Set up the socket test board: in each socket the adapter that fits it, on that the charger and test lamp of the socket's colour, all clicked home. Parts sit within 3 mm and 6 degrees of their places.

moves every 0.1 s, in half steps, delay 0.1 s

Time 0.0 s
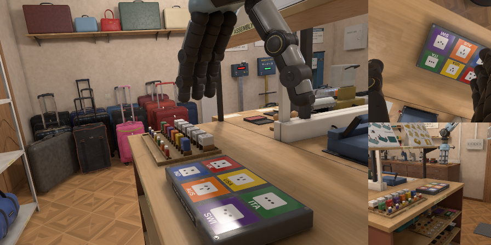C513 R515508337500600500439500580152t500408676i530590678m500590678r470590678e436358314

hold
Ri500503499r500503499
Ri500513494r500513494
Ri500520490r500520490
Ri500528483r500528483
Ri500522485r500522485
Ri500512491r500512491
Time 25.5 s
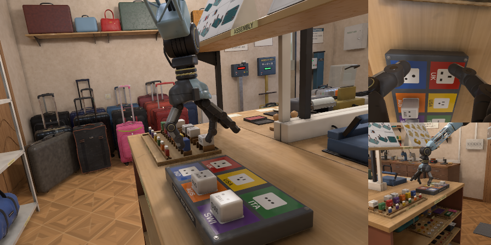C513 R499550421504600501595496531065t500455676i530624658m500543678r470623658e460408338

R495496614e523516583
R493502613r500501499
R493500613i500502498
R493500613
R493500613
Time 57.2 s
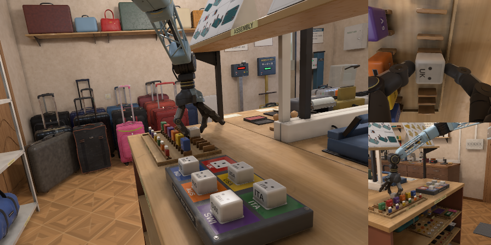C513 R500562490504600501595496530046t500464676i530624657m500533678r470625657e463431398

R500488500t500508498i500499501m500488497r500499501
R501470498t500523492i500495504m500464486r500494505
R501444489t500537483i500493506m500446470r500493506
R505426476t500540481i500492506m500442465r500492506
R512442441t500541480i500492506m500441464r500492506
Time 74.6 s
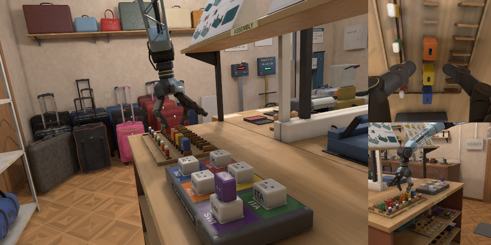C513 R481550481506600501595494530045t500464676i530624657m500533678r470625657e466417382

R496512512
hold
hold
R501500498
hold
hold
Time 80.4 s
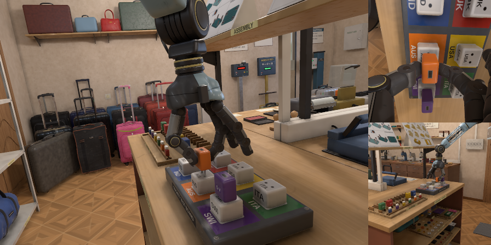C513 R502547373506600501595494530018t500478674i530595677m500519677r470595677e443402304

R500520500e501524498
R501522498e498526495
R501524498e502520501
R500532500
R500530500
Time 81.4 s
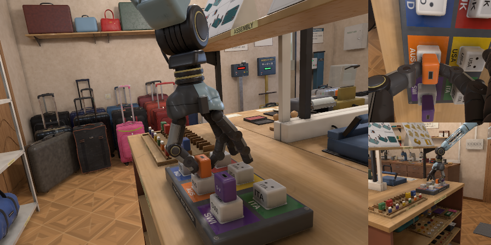C513 R501551373507600501595493530018t500478673i530595677m500520676r470595677e443405304

R500498500
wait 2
R500500500t500520492m500469486
Rt500501500m500499500
R500490500t500499500m500500501
R501478503m500500499
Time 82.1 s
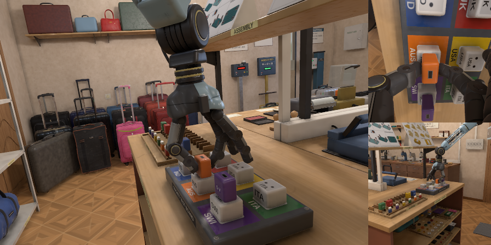C513 R501550373506600501595494530021t500477675i530595677m500521677r470595677e443404304

R499458515t500500499m500499499
R496446531t500500499m500500499e500468504
R491462563t500497499i500502499m500504500r500502499
R487490589t500491501i500515491m500510501r500515491
R485508606t500490501i500517491m500510501r500521487
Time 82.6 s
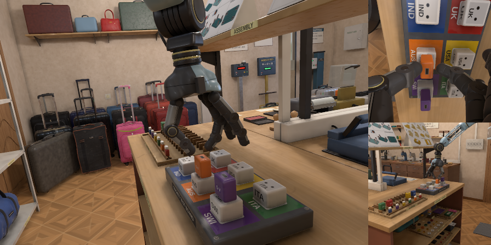C513 R500541382506600501595493530026t500474674i530596676m500523677r470596676e446399310

R485512606t500492502i500516490m500508501r500520487e539518564
R484512604i500515489r500514490e535524560
R484512604i500512490r500510493
R486512605i500510492r500507494
R487512607m500501500
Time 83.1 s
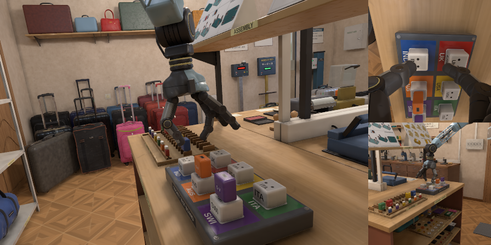C513 R497544406506600501595494530044t500465676i530619662m500532678r470620661e454403324

R485512606i500503498r500502498e529524572
R484512604e525528571
R484512604
R487512603
R486514596503498499500
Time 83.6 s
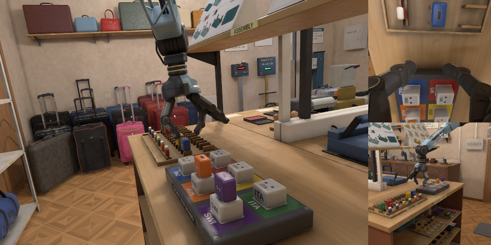C513 R493547433506600501595494530045t500465676i530625657m500533678r470624657e462409344

R489516581e512528562
R492518552e507526544
R496518527500500500500e503520521
R500512509
hold
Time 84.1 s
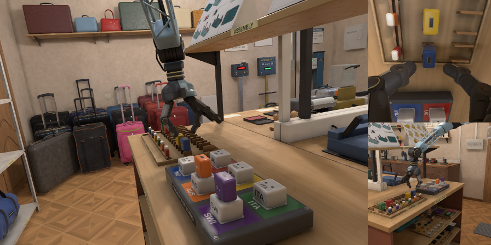C513 R491551451506600501595494530045t500465676i530625657m500533678r470624657e465415359

hold
hold
R500510500t500502500m500499500
R500524500t500505500m500495500
R500534500t500505500
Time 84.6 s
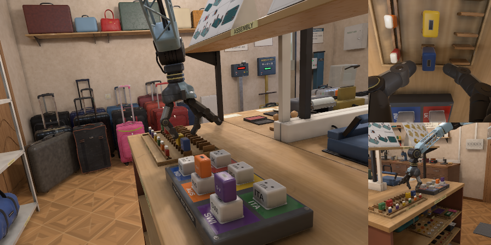C513 R491554452506600502595494530043t500466676i530625657m500532678r470624657e465417360

R500536500t500505500m500495500
R500534500t500505500m500495500
R500526500t500505500m500495500
R500514500t500505500m500495500
Rt500505500m500495500
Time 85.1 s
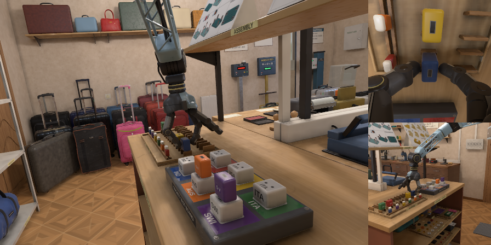C513 R491561452506600502595494530029t500473676i530625657m500525678r470624657e465422362

Rt500505500m500495500
R499498502t500505500m500495500
R500488500t500507497m500489496r500499501
R500474500t500522490i500496503m500466483r500495505
R501452494t500535481i500493506m500449467r500493506e500470482
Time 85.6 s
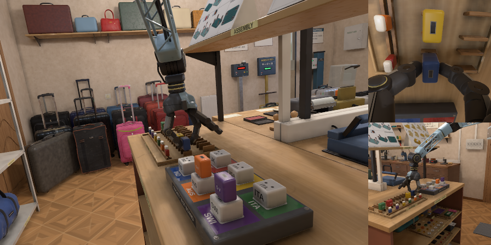C513 R491559452506600502595494530020t500477676i530624658m500521678r470624658e465420361

R499436484t500538478i500493506m500445462r500493506e497458465
R502440452t500538479i500492506m500445462r500492506
R504456419i500492506r500492506
R506470398i500492506r500492506
R505478395i500492505r500492505e477468415
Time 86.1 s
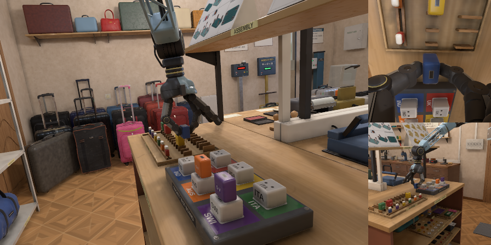C513 R492547440506600502595493530018t500479675i530613666m500521677r470613667e464411351

R504480397i500492505r500492505e474472413
R504482397e470472416
R505480395i500494503r500493504e467470419
R503482396
R504484406i500495502
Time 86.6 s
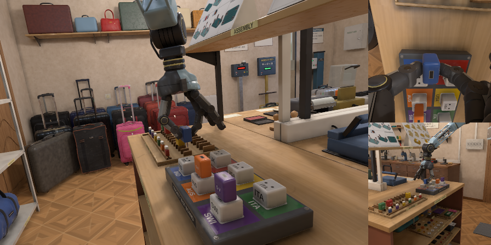C513 R493541410506600502595493530018t500479675i530602673m500521677r470601674e455401325

R504494419i500495502r500497501
R503506448i500495502
R502514474i500496502r500497501
R499512493r500496501
hold
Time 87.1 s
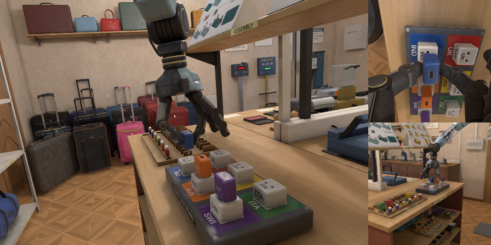C513 R493543398506600502595494530018t500479675i530596676m500521677r470597675e450399317

hold
hold
R500500500
R500502500
R498506499501500498500
R496510498502500496500e498512495
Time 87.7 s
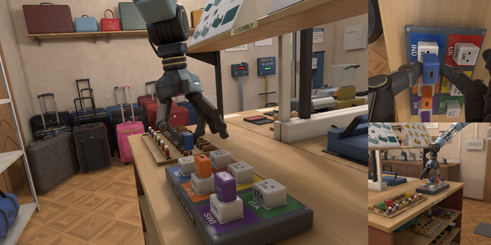C513 R493543398506600502595494530018t500479675i530595676m500521677r470594676e451399317

R496516498e498514495
R498520499e501518498
R500522500e505518507
R500520500e505516507
R500520500e503516504
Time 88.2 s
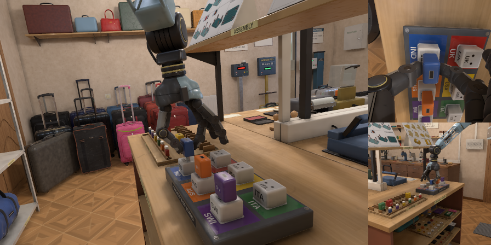C513 R493547398507600502595492530018t500479674i530595676m500521677r470594676e451403316

R500524500e503520504
R500528500e503522504
R500528500e507520504
R500536500e505524507
R500532500e503524504
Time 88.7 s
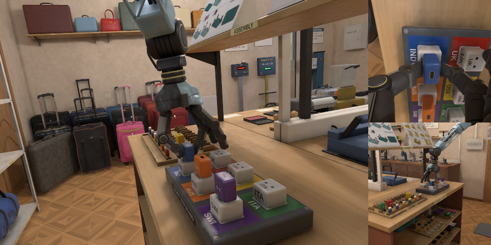C513 R493551398508600503595492530018t500480674i530595676m500521677r470594676e451406317

R500530500
R502522501
R502510501
R502502501
R502498501
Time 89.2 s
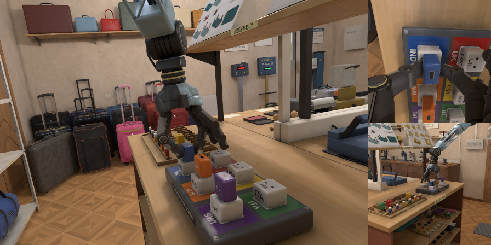C513 R493551398508600503595492530018t500480674i530595676m500521677r470594676e451406317

R500498500
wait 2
Rt500520492m500468486
Rt500501500m500499500
R500488500t500499500m500500501
R500474504m500500499
R496456522t500500499m500499499e500474504
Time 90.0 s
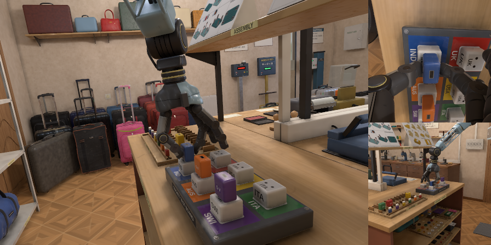C513 R493549398508600503595492530023t500477675i530595676m500523678r470594676e451403317

R490448547t500500499i500502499m500500499r500502499e509472522
R483466579t500496499i500504498m500504500r500504498e524488550
R480490602t500490501i500516491m500509501r500517491e533508568
R475508613t500489501i500517490m500509501r500520489e537524579
R475508613i500516490r500516490e535526582
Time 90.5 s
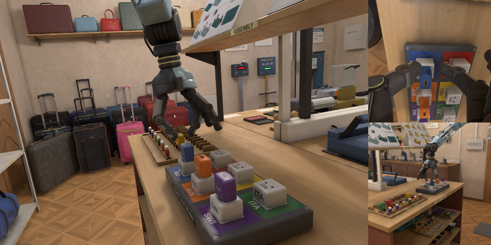C513 R490542415508600502595492530033t500471675i530604672m500528678r470604671e457402329

R475506613500500500500t500495501i500514490m500504500r500514490e533524590
R475508613i500511492r500510492e530526593
R474508615i500509493e525526589
R477504614500500500500r500504497e522524591
R475506613r500503498e518526594
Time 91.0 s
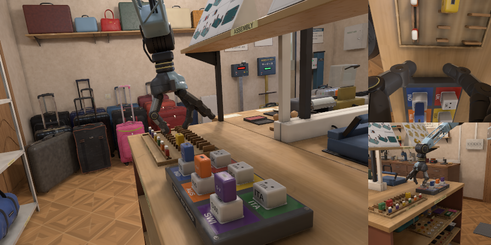C513 R484543442507600502595493530045t500465676i530622659m500533678r470622659e463407348

R475508613e515530595
R477506614i500501499
R475506613
R475506613
R476506611e497528592
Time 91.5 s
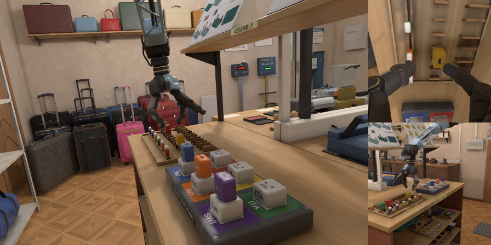C513 R477545474507600501595493530045t500465676i530624657m500533678r470625657e467414379

R476506611502500501500
R475508613
R475508613
R474506615
R477504614e474528601
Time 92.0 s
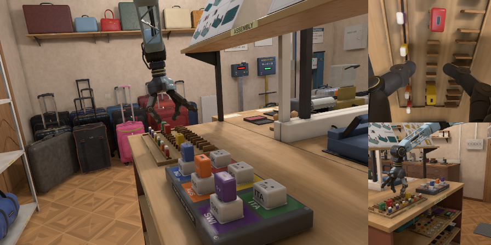C513 R472547500506600502595494530045t500465676i530625657m500533678r470625657e464420400

R477508609e471532595
R478510603e467532593
R480510593e466526581
R487516563
R493520532
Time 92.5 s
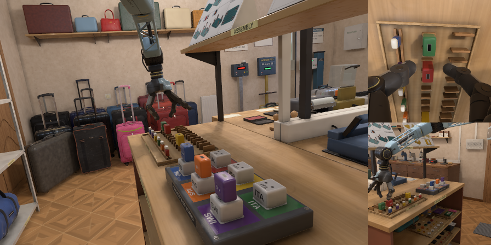C513 R466550530506600501595494530045t500465676i530625657m500533678r470625657e455429427

R499512511
hold
R500500500500500500500
hold
hold
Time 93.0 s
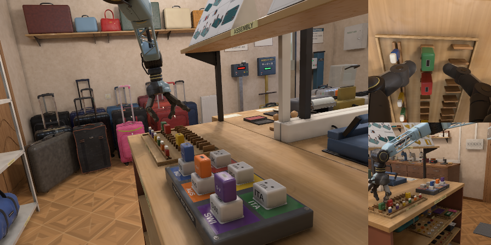C513 R465552533506600502595493530045t500465676i530625657m500533678r470625657e454430429

R499510497t500502500m500499500
R497522496t500505500m500495500
R496534498
R500538500t500505500m500495500
R500534500t500505500m500495500
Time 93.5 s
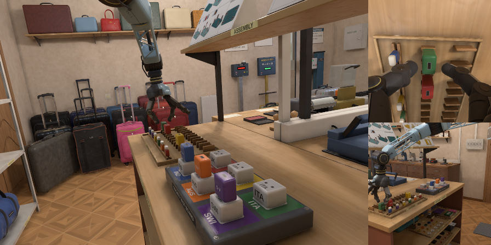C513 R465557533506600501595494530037t500469676i530625657m500529678r470625657e452434430

R500526500t500505500m500495500
R498514499t500505500m500495500
Rt500505500m500495500
Rt500505500m500496500
R502496501t500505500m500495500
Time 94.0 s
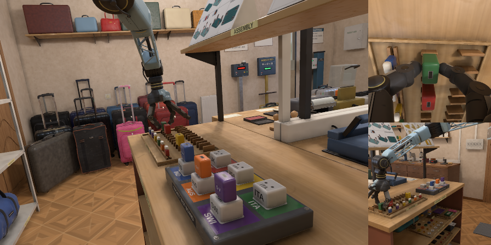C513 R465562532506600501595494530025t500475676i530625657m500523678r470625657e452436431

R502486501t500507497i500499501m500489496r500499501
R500470500t500522490i500494505m500466483r500496503
R500442496t500535481i500493506m500448466r500492506
R503420486t500538479i500492506m500445462r500492506
R515414461t500538479i500492506m500445462r500492506
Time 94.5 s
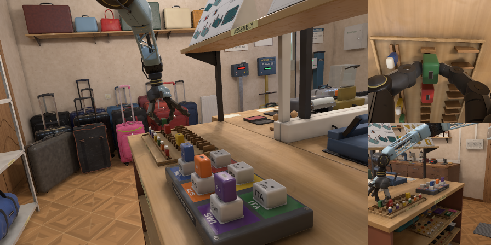C513 R465556532506600502595493530019t500478675i530620661m500521677r470620660e453432430

R527426433t500537479i500492506r500492506e537448427
R537450409i500492505r500492505
R541474395i500492505r500492505
R542490393i500492505r500492505
R542496393i500492505r500492505
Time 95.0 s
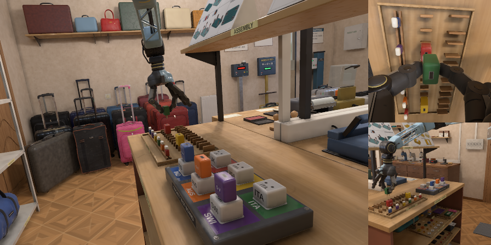C513 R473540512507600502595493530018t500479674i530607670m500521677r470608669e463417405

R541500391i500492505r500492505e519490404
R541500391i500493504r500492504
R541500391
R543498392
R542500393r500497501e502486407
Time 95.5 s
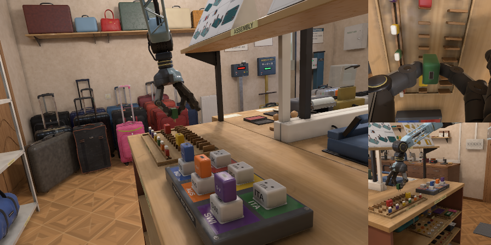C513 R482539486507600502595493530018t500479674i530598675m500521677r470597675e466414385

R542500393e499490408
R542500393e496492409
R540500393
R542498393
R541500391
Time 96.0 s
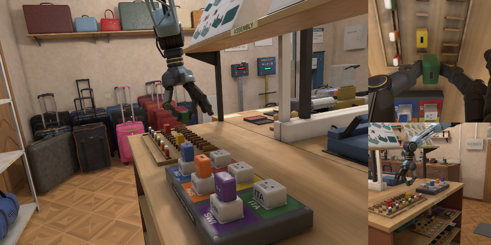C513 R493539458506600502595493530018t500479674i530597676m500521677r470594676e466411361

R541500391e483490418
R540498393e480494419
R542498393e478496422
R542498393
R542500393
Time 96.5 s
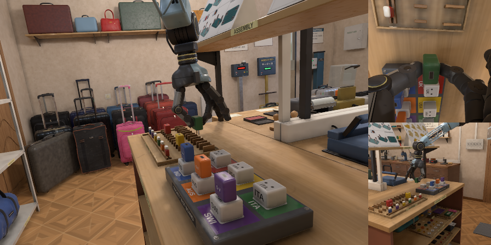C513 R503539430506600502595494530018t500479674i530597676m500521677r470594676e461408339

R540500393
R540500393e472496435
R540500393e471504437
R540500393
R540498393
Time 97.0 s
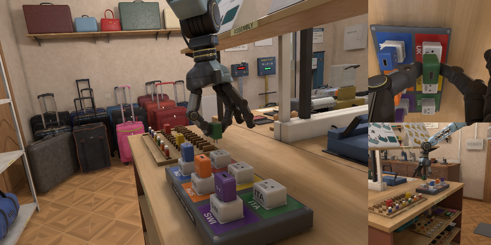C513 R514539402506600502595494530018t500479674i530597676m500521677r470594676e454407322

R542498393
R542498393
R542500393e473514455
R539500394
R536502400
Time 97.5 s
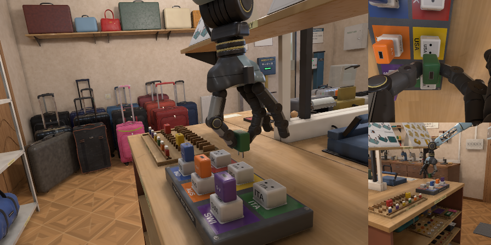C513 R525539374506600502595494530018t500479674i530597676m500521677r470594676e447408309

R533506411
R522516442
R512520472
R504514493
R501504498
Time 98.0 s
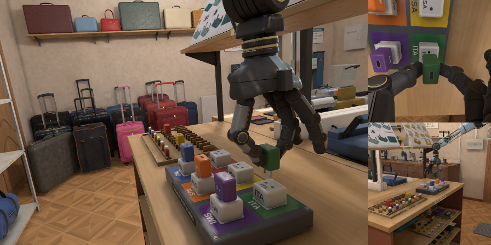C513 R532542355506600502595494530018t500479674i530597676m500521677r470594676e443413304

hold
hold
hold
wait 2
R499498502
hold
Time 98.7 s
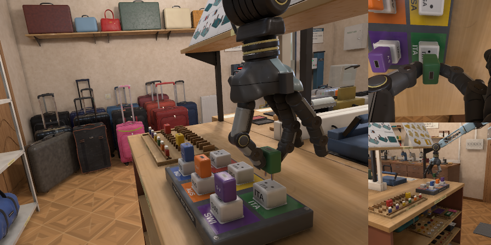C513 R532542355506600502595494530018t500479674i530597676m500521677r470594676e443413304

hold
R499500502
hold
R500502500
R500506500503498499500
R500512500
R500520500501500498500
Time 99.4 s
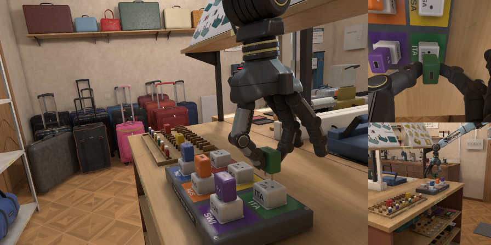C513 R532543355506600502595493531018t500479674i530597676m500521677r470594676e443413303

R500524500
R499524502
R499520502
R499520502
R500526500
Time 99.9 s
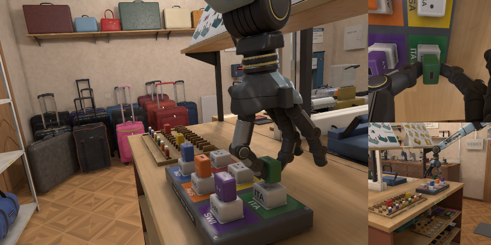C513 R532548355507600503595492531018t500480674i530597676m500521677r470594676e443417304

R500528500t500535481i500499500
R500530500
R500536500t500536480i500499500
R500534500i500498500
hold
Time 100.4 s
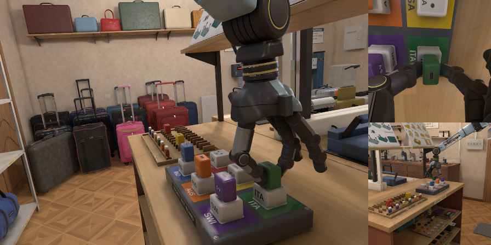C513 R532551355508600503595492531018t500480674i530596676m500521676r470594676e444419305

R500526500
R500512500
R500504500
R500500500
R500500500
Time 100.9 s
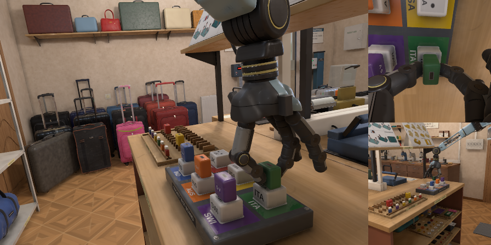C513 R532551355507600503595492531018t500479674i530594676m500521676r470594676e443419305

R500500500
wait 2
R500502500t500520492m500469486
R500500500t500500499m500499500
R500490500t500499500m500500501
R498476504
R492458521t500500499m500499499
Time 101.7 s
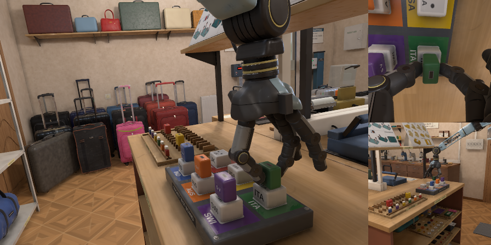C513 R532549355507600503595492531023t500477674i530594676m500523678r470594676e443417304

R481448542t500499500i500502499m500500499r500502499e501462498
R471464572t500495500i500504498m500504499r500504498e508472511
R463488593t500490501i500514493m500509500r500515492
R457504604t500490501i500522488m500509500r500517491
R455506605t500492501i500520488r500516490
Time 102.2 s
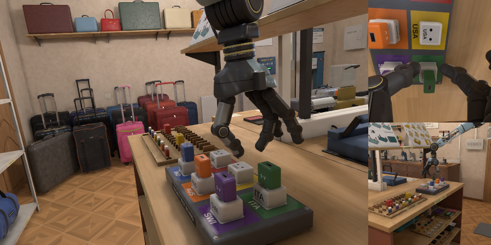C513 R524542374507600502595492531037t500470675i530607670m500530677r470606670e446410309

R455502605t500495501i500515490m500504501r500514490
R456504606i500509493r500513490e529498550
R457506604499500502500i500506495r500509493e527504549
R455506603i500503497r500505496e526506551
R457502604r500502498e529504559
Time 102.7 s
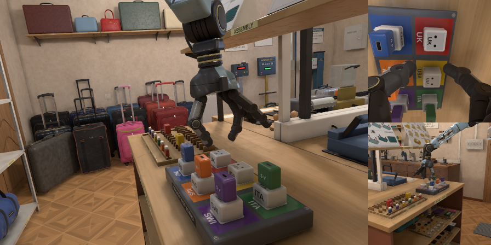C513 R514543399507600502595493530045t500465676i530623658m500534678r470623659e452409319

R455508605i500503497e529508563
R458502607r500501499e528506565
R455506605
R455504603
R455504603e522512572
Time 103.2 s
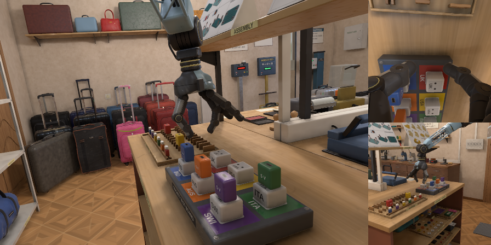C513 R503544426507600502595493530045t500465676i530622659m500534678r470624657e459410335

R456504606e522514576
R456504606
R457502604500500500500
R456508601
R460516594e509530576
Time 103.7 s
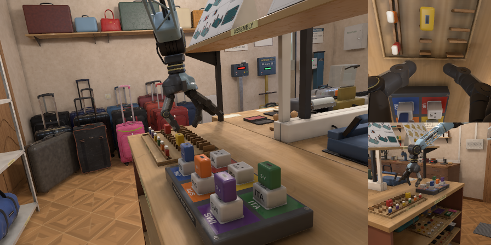C513 R491546456507600502595493530045t500465676i530622659m500534678r470624657e465413360

R466524581e505536563
R479528552
R489526526500500500500
R496514507
hold
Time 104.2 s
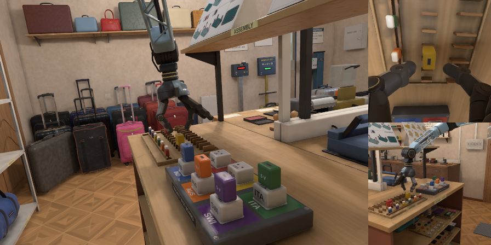C513 R486552468506600501595494530045t500465676i530622659m500534678r470624657e466419371

R501500498
hold
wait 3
R501500498
hold
hold
